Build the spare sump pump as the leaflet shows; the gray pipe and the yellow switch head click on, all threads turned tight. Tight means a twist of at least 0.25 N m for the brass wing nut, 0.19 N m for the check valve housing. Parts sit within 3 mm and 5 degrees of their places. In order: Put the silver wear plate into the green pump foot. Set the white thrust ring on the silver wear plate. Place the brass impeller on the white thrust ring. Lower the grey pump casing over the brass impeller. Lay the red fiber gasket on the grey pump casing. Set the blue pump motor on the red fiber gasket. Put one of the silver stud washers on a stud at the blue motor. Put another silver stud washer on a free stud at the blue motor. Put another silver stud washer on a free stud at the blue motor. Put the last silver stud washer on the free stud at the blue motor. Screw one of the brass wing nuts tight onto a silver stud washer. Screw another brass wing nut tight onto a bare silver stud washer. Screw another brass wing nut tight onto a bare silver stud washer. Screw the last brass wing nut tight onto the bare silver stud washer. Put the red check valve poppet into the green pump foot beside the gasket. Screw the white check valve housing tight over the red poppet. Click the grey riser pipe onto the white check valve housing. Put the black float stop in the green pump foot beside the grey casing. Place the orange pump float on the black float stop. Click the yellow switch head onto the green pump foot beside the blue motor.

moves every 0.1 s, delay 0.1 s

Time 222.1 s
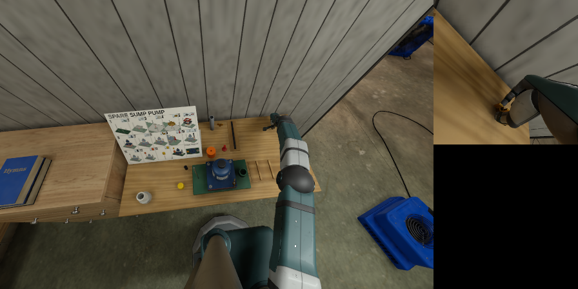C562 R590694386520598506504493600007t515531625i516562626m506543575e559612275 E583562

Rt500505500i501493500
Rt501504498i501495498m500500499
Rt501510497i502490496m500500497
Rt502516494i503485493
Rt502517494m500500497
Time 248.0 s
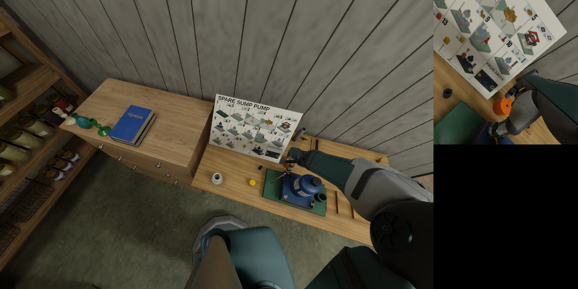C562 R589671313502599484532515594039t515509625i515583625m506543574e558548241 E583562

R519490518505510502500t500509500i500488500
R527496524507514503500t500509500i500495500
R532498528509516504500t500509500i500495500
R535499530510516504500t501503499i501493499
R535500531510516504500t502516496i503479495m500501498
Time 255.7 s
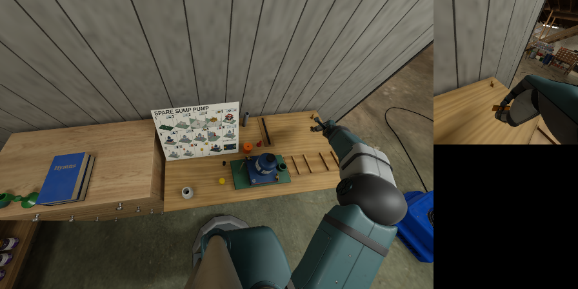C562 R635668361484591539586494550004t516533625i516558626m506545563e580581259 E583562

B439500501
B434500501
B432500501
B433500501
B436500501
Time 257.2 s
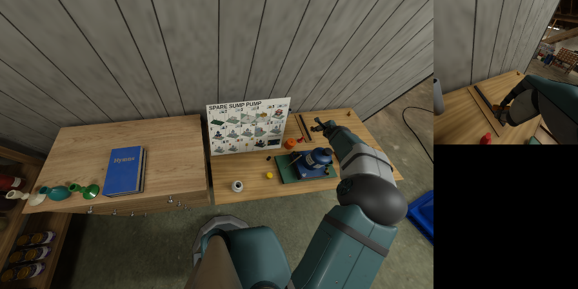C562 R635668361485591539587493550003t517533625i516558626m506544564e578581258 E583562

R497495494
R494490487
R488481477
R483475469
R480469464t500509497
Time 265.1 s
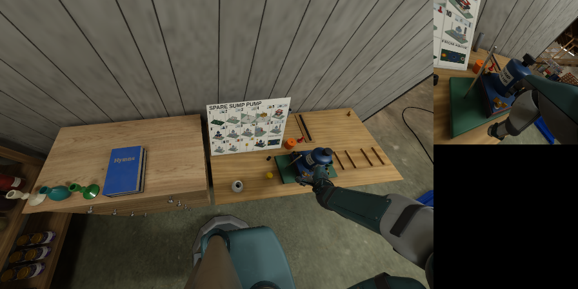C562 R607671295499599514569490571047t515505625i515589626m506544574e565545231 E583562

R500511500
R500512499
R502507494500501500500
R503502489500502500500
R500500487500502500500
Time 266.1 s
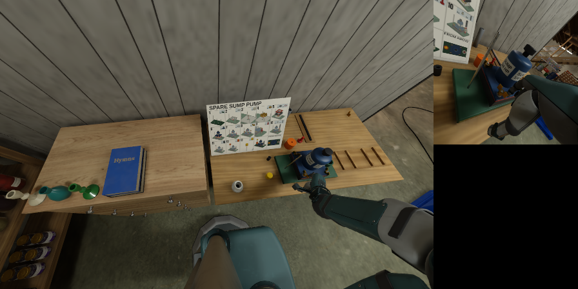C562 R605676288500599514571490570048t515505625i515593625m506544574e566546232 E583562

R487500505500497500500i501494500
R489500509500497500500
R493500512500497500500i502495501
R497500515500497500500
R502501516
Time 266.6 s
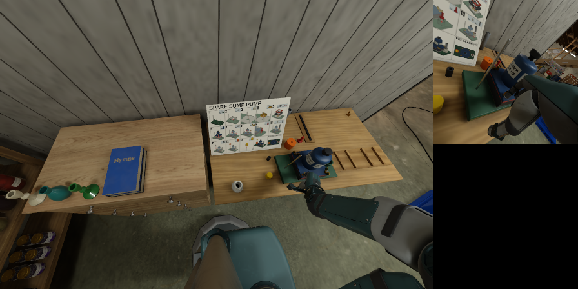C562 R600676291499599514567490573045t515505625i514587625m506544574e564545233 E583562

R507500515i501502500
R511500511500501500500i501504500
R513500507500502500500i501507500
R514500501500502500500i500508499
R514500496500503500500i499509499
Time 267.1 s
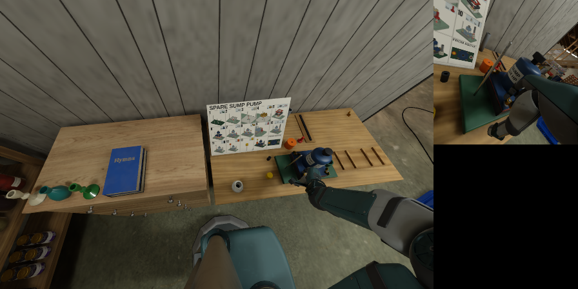C562 R603676296499599514567490573044t515505625i517583626m506544574e566547235 E583562

R511500491500503500500i498508499
R508500488500503500500
R503500485500503500500i497503499
R499500485i497500499
R494500487i497498500
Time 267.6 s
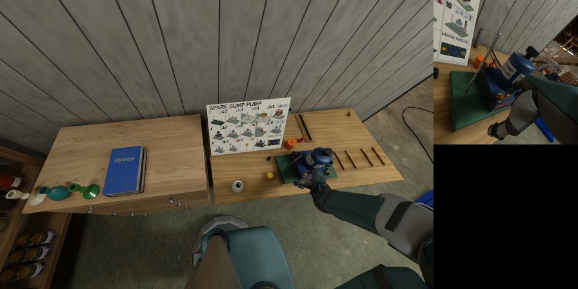C562 R607676292500599514570490570049t515505625i516594625m506544574e567547233 E583562

R490500490500500500500i498496500
R488500494500499500500i499494501
R487500498500498500500i500492501
R488500504500497500500i501492501
R489500508500496500500i502492501
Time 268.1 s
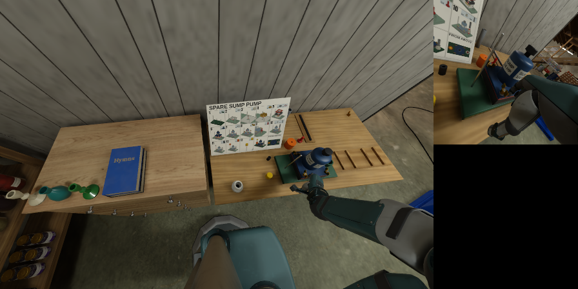C562 R602676288500599514570490571049t515505625i513594624m506544574e565545232 E583562

R492500512i502492501
R496500514500497500500i503494501
R502500515
R507500515i503501501
R510500512500500500500i502504500
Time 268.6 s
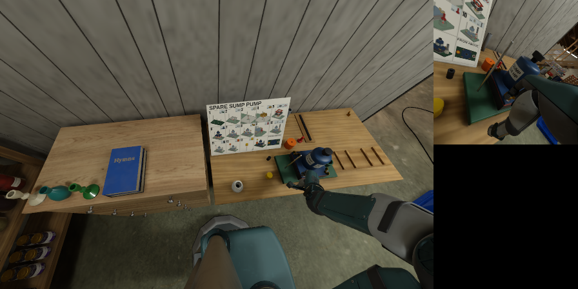C562 R600676293499599514567490574043t515505625i515583626m506544574e565546234 E583562

R513500508500501500500i501507500
R514501502500503500500i500509500
R514501497500503500500i499511499
R512501492500503500500i498509499
R509500488500503500500i498507499
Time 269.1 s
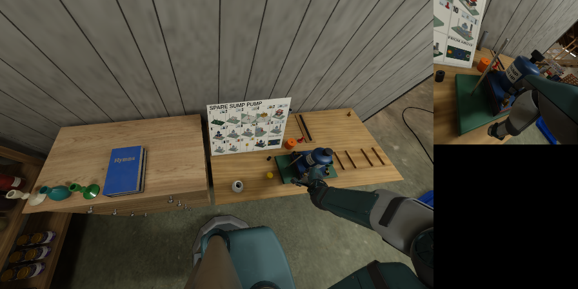C562 R605677295499599514568490572045t515505625i518587626m506544574e567548235 E583562

R504499486500503500500i497504499
R499499485i497501499
R494500487i497498500
R491500489i498496500
R488500494500499500500i499494501
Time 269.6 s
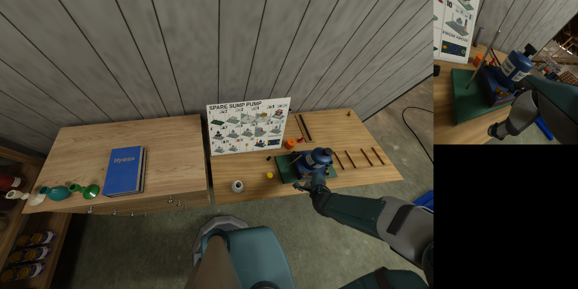C562 R606677289500599514571490570050t515505625i515596624m506544574e567546233 E583562

R487500498500498500500i500492501
R487500503500497500500i501492501
R489500507500497500500i501492501
R492500512500497500500i502492501
R496501515500497500500
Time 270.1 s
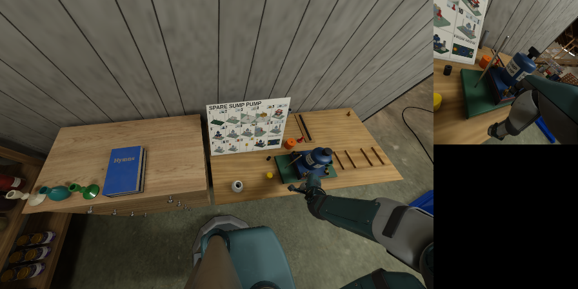C562 R600677289499599514568490572047t515505625i513591625m506544574e565545233 E583562

R501501516i503497500
R506500515
R510500512500500500500i502503500
R513500508500501500500i502506500
R514500503500502500500i501509500
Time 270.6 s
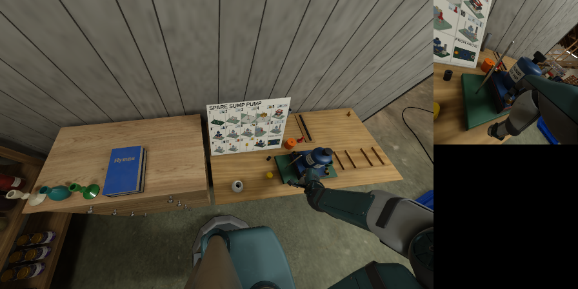C562 R602677295499599514567490574042t515505625i516580625m506544574e565547235 E583562

R515500498500503500500i499512500
R513500492500503500500i498511500
R509500488500503500500i498508499
R504500486500503500500i498504499
R499500485i497501499
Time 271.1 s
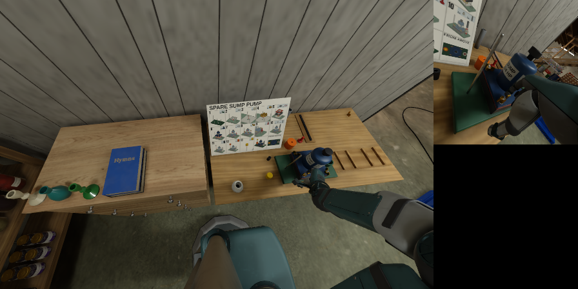C562 R607677293500599514570490571048t515505625i517593626m506544574e567548234 E583562

R495500487i497498500
R491500489i497496500
R488500493500499500500i498494501
R487500497500498500500i499493501
R487500503500497500500i500492501
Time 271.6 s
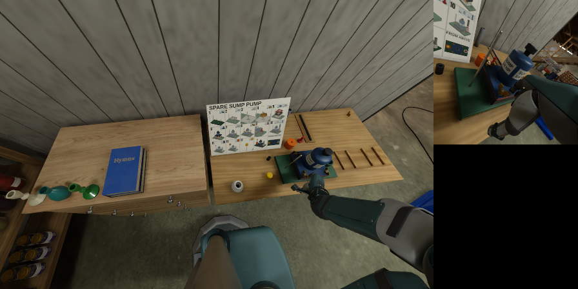C562 R604677288500599514570490571050t515505625i514596624m506544574e566546232 E583562

R489500507500497500500i501492501
R492500511500497500500i502492501
R495500514500497500500i503493501
R500501516
R505501516
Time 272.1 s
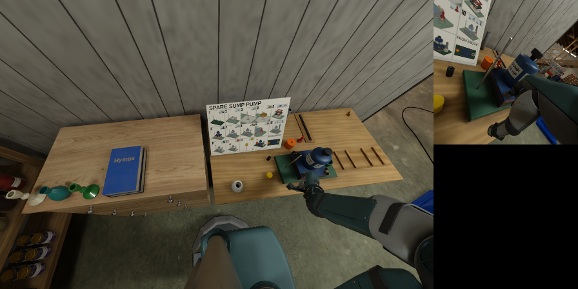C562 R600677291499599514567490574045t515505625i513585625m506544574e565546234 E583562

R509500513500500500500i503503500
R512500509500501500500i502506500
R514500503500502500500i501509500
R515500498500503500500i500511500
R513500493500503500500i499511499
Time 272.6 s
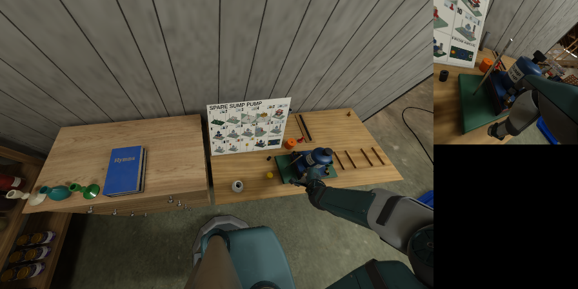C562 R604677296499599514568490573043t515505625i518581626m506544574e567548236 E583562

R510500489500503500500i499508499
R505500486500503500500i498505499
R501500486
R499500490i497499500
R500500495500501500500i497497500
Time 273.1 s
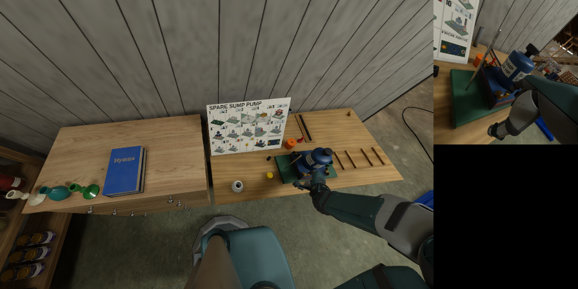C562 R607677291500599514571490570050t515505625i518595625m506544574e568547234 E583562

Ri497495500
Ri498494500
Ri498493501
R496499495500500500500
R491500492i500494501
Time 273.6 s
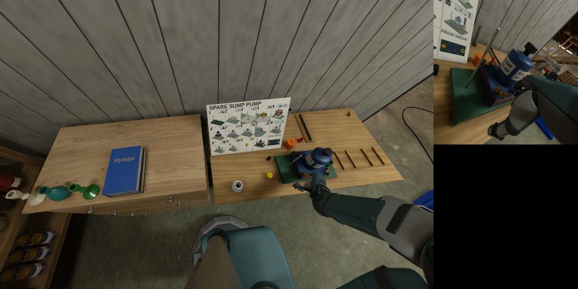C562 R607677290500599514571490570048t515505625i514593625m506544574e568547233 E583562

R490500493500499500500
R491500496i501494500
R493500499500499500500
R494500500500499500500i502493500
R494499501
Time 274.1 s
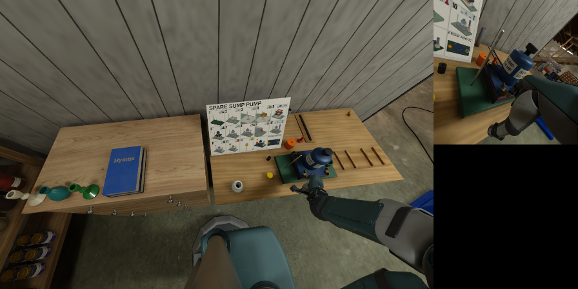C562 R603677288500599514570490571048t515505625i513591625m506544574e566546232 E583562

R495499501500499500500i502493501
Ri502493501
hold
Ri503492501
hold
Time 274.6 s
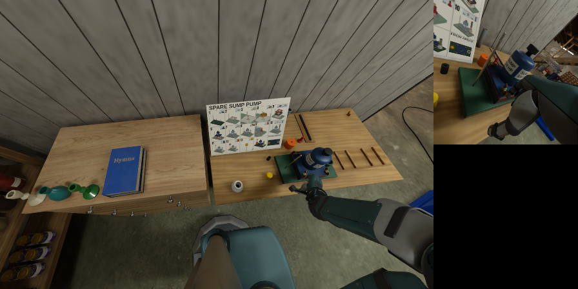C562 R602677288499599514570490571047t515505625i514590625m506544574e566546233 E583562

Ri503492501
R496500501500499500500
R494500502500498500500i503492501
hold
hold
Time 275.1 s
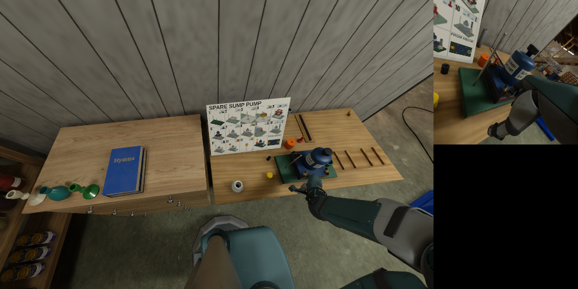C562 R601677288499599514570490571047t515505625i514590625m506544574e565546233 E583562

R496500502
hold
hold
R500500500500500500500
R503499499i504492500
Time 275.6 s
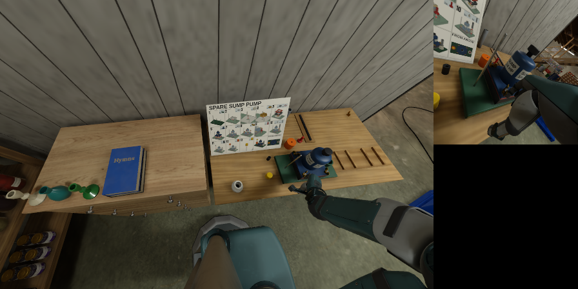C562 R601677288499599514569490571047t515505625i514589626m506544574e565546233 E583562

R504495499500501500500
R503490500i502497500
R502487500i500501500
R501487500i498506500
R500492500i497506500
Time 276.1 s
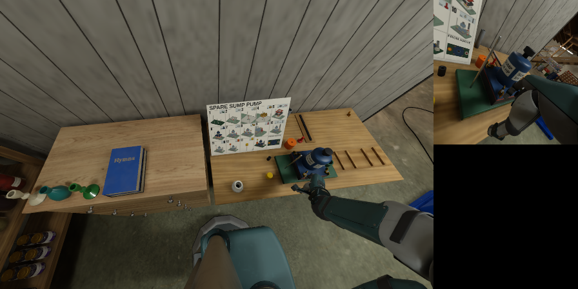C562 R603674288500599514570490570043t515505625i518582626m506544574e565544230 E583562

Ri498505500
hold
hold
R500494500t500504500i500497500
R500487500t500511500i500490500
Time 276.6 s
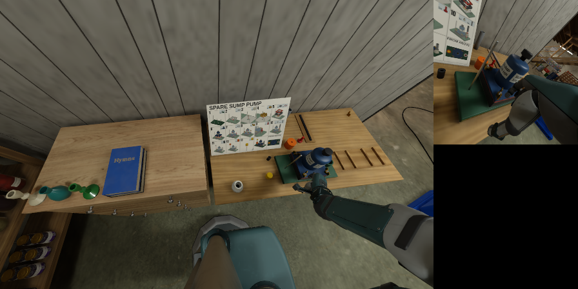C562 R603672288499599514570490570046t515505625i516589626m506544574e563543229 E583562

R500479500t500511500i500489500
R500475500t500503500i500497500
R500477500t501518497i501483497m500500498
R500483499t500502500i500498500m500500501
R500491500t500504499i500495499m500500501
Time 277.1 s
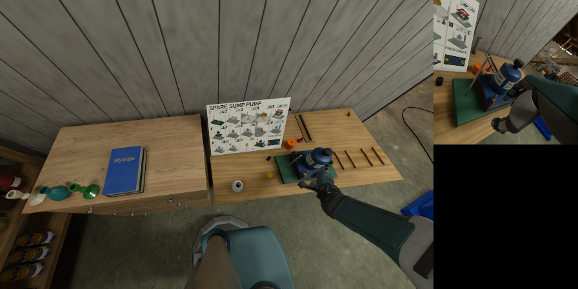C562 R603661288500599514570490570021t516521624i516572625m506544573e558538222 E583562

Rt499494501i499506501
hold
hold
hold
B503500500
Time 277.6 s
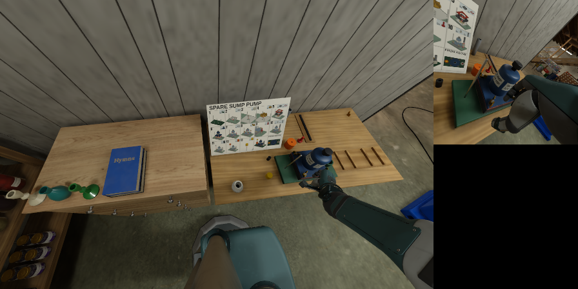C562 R603660288499599514570490570028t515517625i515577626m506544574e557537220 E583562

B508500500
B515500500
B521500500
B527500500
B532500500
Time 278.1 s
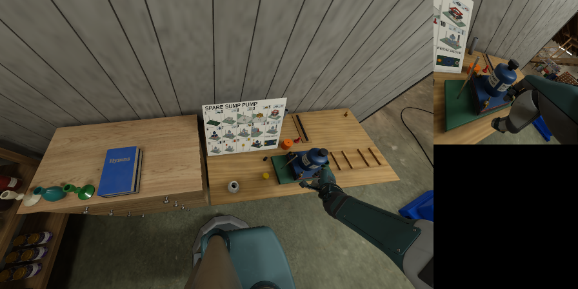C562 R603660288500599514570490570028t515517625i515577626m506544574e555537220 E583562

B538500500
B543500500
B549500501
B553500501
B558500501
